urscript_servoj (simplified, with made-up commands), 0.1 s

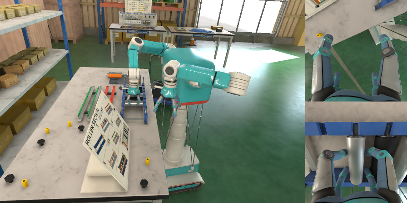R joints 110 12 -100 82 -69 64 49, 395 71 907, 1 0 -100, -82 -58 -1, 55, tips 0 -34 123, 34 0 123, 0 34 123, -33 0 123. L joints 96 116 -79 133 -66 92 -41, 275 421 1067, 0 0 -100, 21 -98 0, 126, tips 0 73 123, 73 0 123, 0 -73 123, -73 0 123. Torso joints 425. Base. Camera 586 1228 1586, -24 -84 -49, -97 24 6
right: servoj([1.9140, 0.2062, -1.7449, 1.4305, -1.2068, 1.1182, 0.8574])
right: rq_move(144)
right: set_thumb([0.000, -0.034, 0.123])
right: set_index([0.034, 0.000, 0.123])
right: set_middle([0.000, 0.034, 0.123])
right: set_ring([-0.033, 0.000, 0.123])
left: servoj([1.6794, 2.0274, -1.3734, 2.3194, -1.1441, 1.5989, -0.7146])
left: rq_move(0)
left: set_thumb([0.000, 0.073, 0.123])
left: set_index([0.073, 0.000, 0.123])
left: set_middle([0.000, -0.073, 0.123])
left: set_ring([-0.073, 0.000, 0.123])
set_torso([0.425])
set_base([0.000, 0.000, 0.0000])

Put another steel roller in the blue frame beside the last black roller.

right: rq_move(135)
right: set_thumb([0.000, -0.035, 0.123])
right: set_index([0.035, 0.000, 0.123])
right: set_middle([0.000, 0.036, 0.123])
right: set_ring([-0.035, 0.000, 0.123])
